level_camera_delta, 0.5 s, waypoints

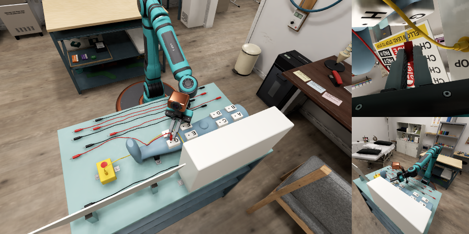R 28 653 412, -29 43 -86, 95 0 -32, 10. Base. Camera 1651, 5 79 61, 100 -7 0

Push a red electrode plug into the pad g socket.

R500512500500500500490
